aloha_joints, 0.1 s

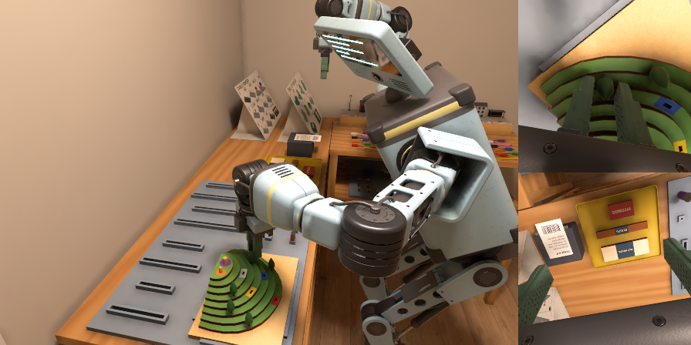R joints 26 142 42 105 149 -98 42, 352 -251 395, 0 0 -100, 0 100 0, 110. L joints 132 68 -102 112 93 -87 83, 467 363 69, 0 0 -100, -64 77 0, 22. Torso joints 355. Base. Camera 288 1016 635, 21 -86 -46, -97 -23 -2
[2.305, 1.192, -1.773, 1.951, 1.629, -1.526, 1.448, 0.20, 0.454, 2.476, 0.728, 1.833, 2.597, -1.704, 0.737, 1.00, 0.355, 0.000, 0.000, 0.000]

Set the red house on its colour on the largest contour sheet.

[2.332, 1.191, -1.746, 1.946, 1.659, -1.572, 1.446, 0.20, 0.454, 2.476, 0.728, 1.833, 2.597, -1.703, 0.737, 1.00, 0.355, 0.000, 0.000, 0.000]
